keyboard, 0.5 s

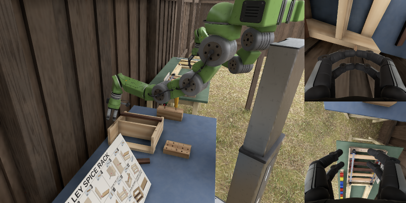R 353 446 1583, -3 100 5, -99 -4 14, 60, tips 19 -38 146, 18 38 147, -18 38 146, -18 -38 147. L -233 650 1080, -23 97 -7, 3 -6 -100, 0, tips 18 7 131, 18 -6 131, -18 -7 131, -18 7 131. Base. Camera 790, 1 43 90, 100 -3 0

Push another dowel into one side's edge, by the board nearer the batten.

R> x1 L> d1 f31 s2 thumb 0 -2 -2 index 0 5 -3 middle 0 4 -3 ring 0 -6 -3
